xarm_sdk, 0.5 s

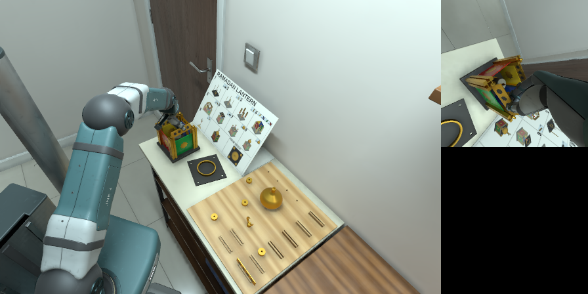R -20 682 164, 48 21 -85, -77 57 -30, 0, tips 15 41 125, 23 54 125, 6 55 125. Base. Camera 370 -64 943, -19 65 -73, 95 31 3
arm.set_servo_cartesian([-20.0, 681.8, 163.6, -160.6, 25.9, -117.6])
arm.set_gripper_position(0)
arm.move_thumb(14.8, 40.8, 124.6)
arm.move_index(23.4, 53.7, 125.2)
arm.move_middle(6.4, 54.7, 125.3)
base.move(0.0, 0.0, 0.0)

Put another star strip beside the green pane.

arm.set_servo_cartesian([-19.9, 683.8, 157.1, -157.8, 22.2, -116.6])
arm.move_thumb(16.1, 51.7, 120.0)
arm.move_index(22.3, 48.5, 123.1)
arm.move_middle(5.6, 48.9, 122.5)
